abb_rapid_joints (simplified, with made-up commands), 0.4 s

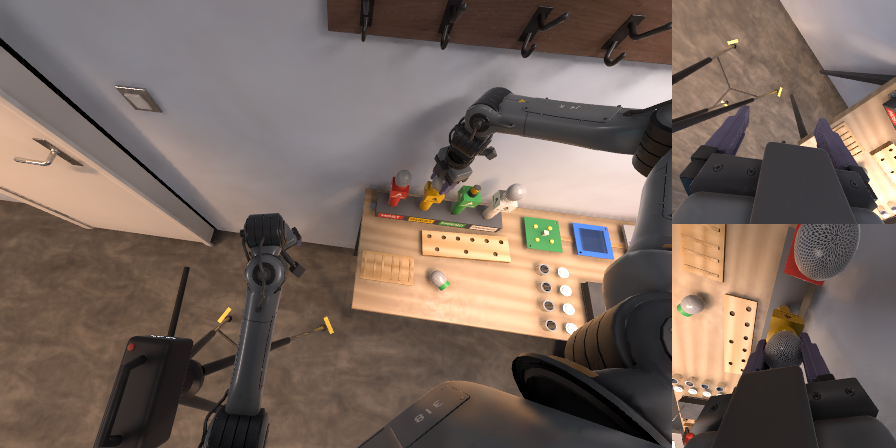R joints 71 73 -103 87 -59 -4 26, 400 -517 220, 0 0 -100, 98 -21 0, 45. L joints 15 -4 -39 91 12 -100 27, 462 -11 241, 12 0 -99, 0 -100 0, 94. Torso joints 708. Base. Camera 207 -30 965, 31 -19 -93, -53 -85 0
T_ROB_R: MoveAbsJ [71.4,73.0,-102.6,87.4,-59.3,-4.0,26.1], v10, fine, tool0;
T_ROB_R: g_MoveTo 45.3;
T_ROB_L: MoveAbsJ [15.4,-4.1,-38.7,90.6,12.3,-99.9,26.7], v10, fine, tool0;
T_ROB_L: g_MoveTo 94.0;
Set_torso [707.9];
Set_base [0.0,0.0,0.0];

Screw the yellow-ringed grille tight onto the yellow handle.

T_ROB_R: MoveAbsJ [67.4,73.1,-97.5,87.1,-60.4,-5.0,74.4], v60, fine, tool0;
T_ROB_R: g_MoveTo 42.4;
T_ROB_L: MoveAbsJ [15.4,-4.2,-38.7,90.4,12.3,-99.8,26.7], v10, fine, tool0;
Set_torso [708.7];
Set_base [-0.1,-0.2,0.0];
